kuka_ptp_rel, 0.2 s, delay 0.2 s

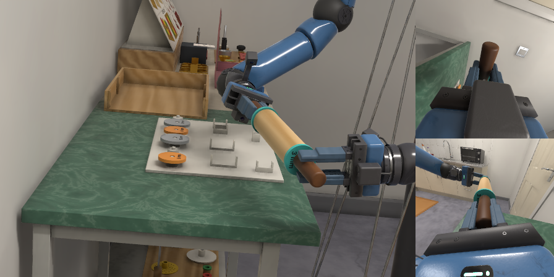R joints 1 0 63 94 -74 47, 454 -10 158, 30 95 -6, 92 -27 29, 27. L joints 28 -1 62 105 -56 -27, 537 254 140, 90 -44 -8, 12 5 99, 27. Torso joints 845. Base. Camera 1241 1092 476, -50 -82 -27, -86 50 9

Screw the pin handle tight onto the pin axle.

R: PTP_REL {A1 -0.04, A2 -0.23, A3 0.68, A4 -0.54, A5 0.11, A6 23.55}
R: GRIP(0.0)
L: GRIP(0.0)
